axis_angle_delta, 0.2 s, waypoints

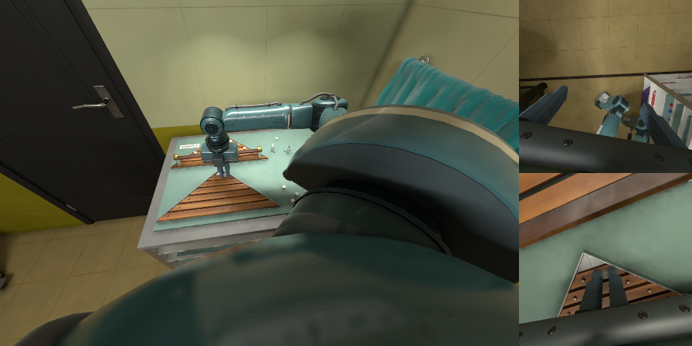R 435 -304 39, 0 0 -100, -77 -64 0, 11. L 302 435 238, 1 0 -100, 52 -85 0, 110. Base. Head -51 48. Camera 79 -61 502, 42 -52 -75, -78 -63 0

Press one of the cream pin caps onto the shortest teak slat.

right position: 0.0 0.0 -1.3; gripper: 0.0
left position: 0.0 0.0 0.0
base: 0.0 0.0 0.0
